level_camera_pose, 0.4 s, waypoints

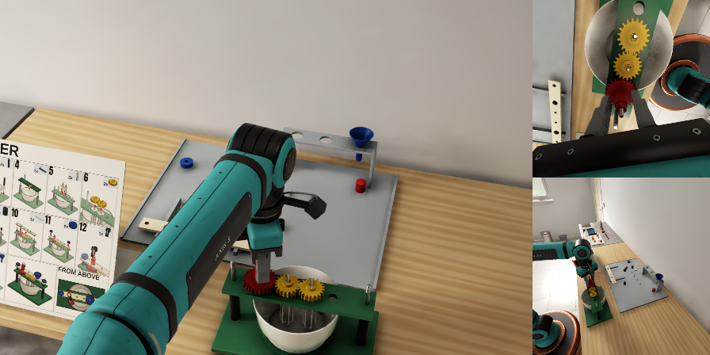R -9 786 751, -1 100 0, 18 0 -98, 32. Base. Camera 1801, 0 62 78, 100 0 0
R498696438499600500518500402032 B500500500

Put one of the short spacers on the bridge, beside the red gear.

R499682444499600500514500401032
